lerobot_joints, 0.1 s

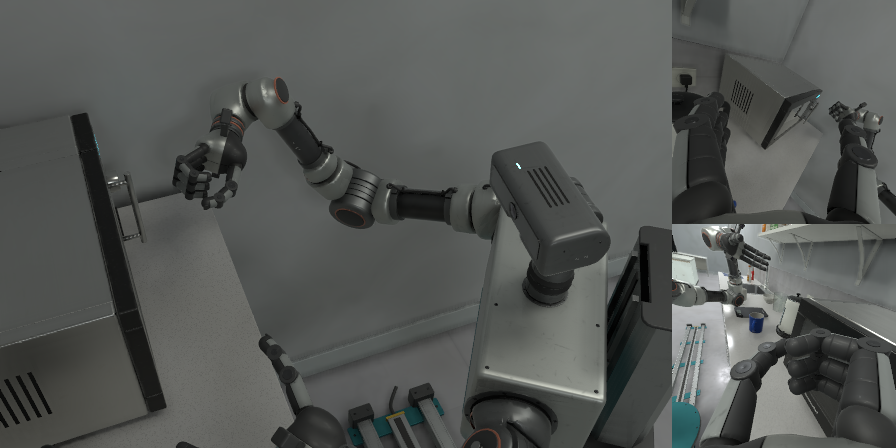R joints 66 12 -13 92 108 -85 47, 604 -27 1189, -15 99 -8, 95 17 28, 0, tips 0 0 145, 23 11 108, 0 11 108, -23 11 108. L joints 44 67 31 127 -92 81 -49, 407 363 1279, 93 -37 -7, -32 -88 36, 126, tips 0 76 145, 23 -74 147, 0 -74 147, -23 -74 147. Torso joints 563. Base. Camera 184 777 2049, 17 -67 -72, -97 -25 1
{"right_j1.pos": 65.5, "right_j2.pos": 11.8, "right_j3.pos": -12.7, "right_j4.pos": 91.8, "right_j5.pos": 107.5, "right_j6.pos": -85.1, "right_j7.pos": 47.4, "right_grip.pos": 0, "right_thumb_x.pos": 0.0, "right_thumb_y.pos": -0.4, "right_thumb_z.pos": 144.5, "right_index_x.pos": 23.0, "right_index_y.pos": 10.9, "right_index_z.pos": 108.5, "right_middle_x.pos": 0.0, "right_middle_y.pos": 11.0, "right_middle_z.pos": 108.4, "right_ring_x.pos": -23.0, "right_ring_y.pos": 10.9, "right_ring_z.pos": 108.5, "left_j1.pos": 44.0, "left_j2.pos": 67.0, "left_j3.pos": 30.6, "left_j4.pos": 127.5, "left_j5.pos": -91.5, "left_j6.pos": 81.5, "left_j7.pos": -48.5, "left_grip.pos": 100, "left_thumb_x.pos": 0.0, "left_thumb_y.pos": 75.8, "left_thumb_z.pos": 144.9, "left_index_x.pos": 23.0, "left_index_y.pos": -74.1, "left_index_z.pos": 146.5, "left_middle_x.pos": 0.0, "left_middle_y.pos": -74.1, "left_middle_z.pos": 146.5, "left_ring_x.pos": -23.0, "left_ring_y.pos": -74.1, "left_ring_z.pos": 146.5, "t1.pos": 562.9, "forward.pos": 0.0, "left.pos": 0.0, "turn_left.pos": 0.0}

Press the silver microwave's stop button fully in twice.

{"right_j1.pos": 61.5, "right_j2.pos": 15.1, "right_j3.pos": -12.8, "right_j4.pos": 96.9, "right_j5.pos": 102.4, "right_j6.pos": -81.4, "right_j7.pos": 49.4, "right_grip.pos": 0, "right_thumb_x.pos": 0.0, "right_thumb_y.pos": -0.8, "right_thumb_z.pos": 144.6, "right_index_x.pos": 23.0, "right_index_y.pos": 11.0, "right_index_z.pos": 108.7, "right_middle_x.pos": 0.0, "right_middle_y.pos": 11.2, "right_middle_z.pos": 108.1, "right_ring_x.pos": -23.0, "right_ring_y.pos": 11.0, "right_ring_z.pos": 108.7, "left_j1.pos": 44.0, "left_j2.pos": 67.1, "left_j3.pos": 30.5, "left_j4.pos": 127.5, "left_j5.pos": -91.5, "left_j6.pos": 81.4, "left_j7.pos": -48.5, "left_grip.pos": 100, "left_thumb_x.pos": 0.0, "left_thumb_y.pos": 75.8, "left_thumb_z.pos": 144.9, "left_index_x.pos": 23.0, "left_index_y.pos": -74.1, "left_index_z.pos": 146.5, "left_middle_x.pos": 0.0, "left_middle_y.pos": -74.1, "left_middle_z.pos": 146.5, "left_ring_x.pos": -23.0, "left_ring_y.pos": -74.1, "left_ring_z.pos": 146.5, "t1.pos": 562.9, "forward.pos": 0.1, "left.pos": 0.0, "turn_left.pos": 0.0}
